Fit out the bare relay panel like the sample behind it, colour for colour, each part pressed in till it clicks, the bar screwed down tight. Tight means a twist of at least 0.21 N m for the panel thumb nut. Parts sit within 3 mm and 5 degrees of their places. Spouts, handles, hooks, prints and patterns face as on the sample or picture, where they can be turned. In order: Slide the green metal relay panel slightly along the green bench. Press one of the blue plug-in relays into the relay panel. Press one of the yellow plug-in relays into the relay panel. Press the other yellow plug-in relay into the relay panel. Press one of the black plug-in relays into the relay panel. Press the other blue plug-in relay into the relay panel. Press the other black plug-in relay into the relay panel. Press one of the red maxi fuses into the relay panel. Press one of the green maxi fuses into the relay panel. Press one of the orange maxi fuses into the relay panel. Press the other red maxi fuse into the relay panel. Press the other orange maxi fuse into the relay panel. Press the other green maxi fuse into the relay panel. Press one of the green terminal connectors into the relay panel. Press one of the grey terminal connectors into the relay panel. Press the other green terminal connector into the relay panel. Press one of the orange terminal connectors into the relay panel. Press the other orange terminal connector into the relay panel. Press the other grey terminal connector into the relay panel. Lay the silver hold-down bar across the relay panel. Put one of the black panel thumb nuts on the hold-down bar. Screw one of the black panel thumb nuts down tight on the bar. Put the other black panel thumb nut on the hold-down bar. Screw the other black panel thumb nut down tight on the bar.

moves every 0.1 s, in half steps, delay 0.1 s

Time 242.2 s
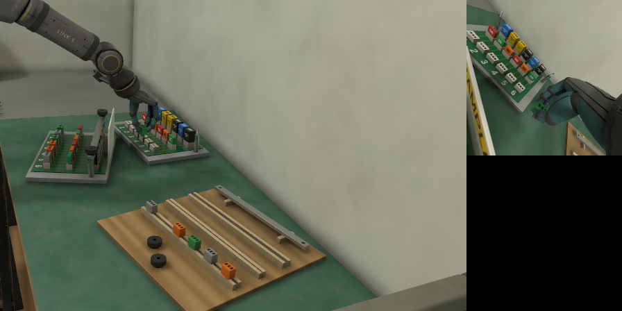C523 R452619566500600500582500558011t513527604i520550606m505550605e373539510

R458494632500504498500
R458498632
R458500630502504500500
R457508628
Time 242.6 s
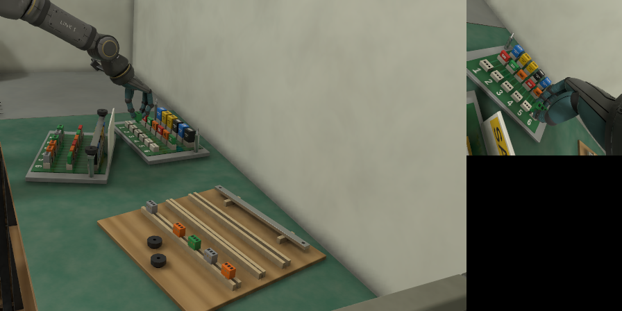C523 R445619589500600500583500556011t513527604i520550606m505550605e370542524

R457514628500504500500
R459526626
R462540619500502500500e500564573
R468552598502502500500
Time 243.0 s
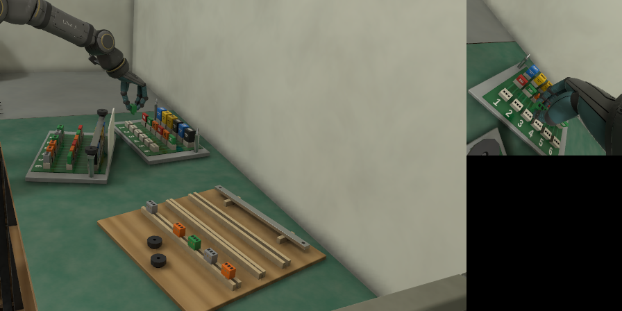C523 R438622610500600499584500554011t513527604i520550606m505550605e369551537

R477558574
R488542541
R495522517
hold
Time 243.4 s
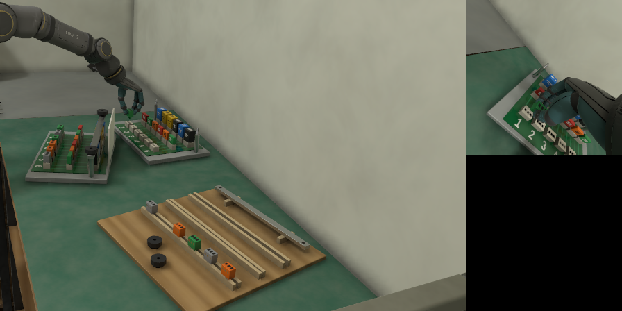C523 R435630620500600500584500554011t513527604i520550606m505550605e369558544

hold
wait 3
R501498496
R503498495
hold
